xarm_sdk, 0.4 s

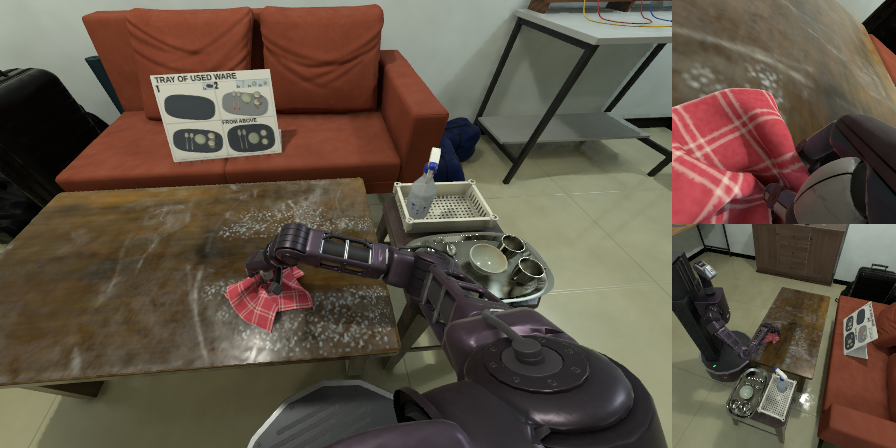R 469 1 16, -2 0 -100, 69 72 -1, 0, tips 18 44 100, 17 55 106, 3 43 104, -10 44 102, -24 46 92. Base. Head -24 49. Camera 121 -34 573, 60 -27 -75, -41 -91 0
arm.set_servo_cartesian([468.9, 1.3, 15.6, -179.5, -0.8, 136.2])
arm.set_gripper_position(0)
arm.move_thumb(18.5, 43.6, 99.5)
arm.move_index(17.2, 55.2, 105.7)
arm.move_middle(3.1, 43.4, 103.5)
arm.move_ring(-10.4, 44.1, 102.4)
arm.move_little(-23.5, 46.0, 91.9)
base.move(0.0, 0.0, 0.0)
head.move(-24.1, 48.7)

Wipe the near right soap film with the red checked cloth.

arm.set_servo_cartesian([504.5, 103.1, 11.6, -179.7, -0.4, 136.7])
arm.move_thumb(17.0, 60.8, 88.9)
arm.move_index(16.5, 35.3, 97.8)
arm.move_middle(3.5, 37.2, 100.3)
arm.move_ring(-10.4, 44.5, 102.3)
arm.move_little(-23.5, 46.4, 91.9)
base.move(0.0, -0.1, 0.0)
